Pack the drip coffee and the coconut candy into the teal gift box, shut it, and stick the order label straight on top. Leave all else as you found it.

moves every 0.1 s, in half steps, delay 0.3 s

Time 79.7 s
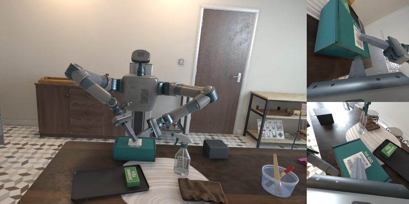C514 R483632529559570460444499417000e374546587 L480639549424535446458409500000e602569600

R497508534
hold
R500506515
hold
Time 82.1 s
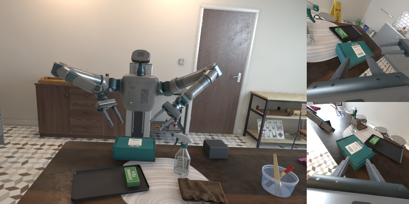C514 R453616545556565448431501427064e341546613 L510614547432553450427444540064e611531625

hold
hold
R502498501
hold
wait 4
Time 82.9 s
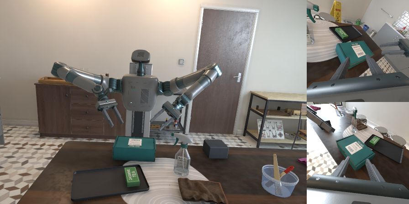C514 R453616545556565448431501427064e341546612 L510614547432553449427444540064e611531625

hold
hold
hold
hold
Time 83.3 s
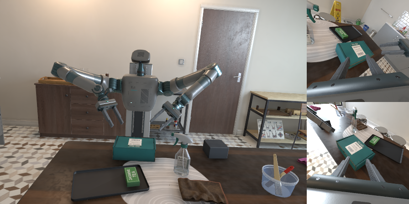C514 R453616545556565448431501427064e341546612 L510614547432553449427444540064e611531625

hold
hold
hold
hold
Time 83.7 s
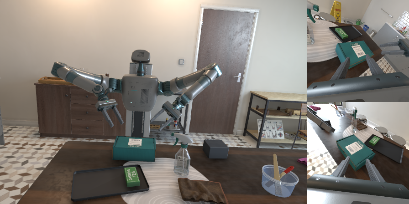C514 R453616545556565448431501427064e341546612 L510614547432553449427444540064e611531625

done
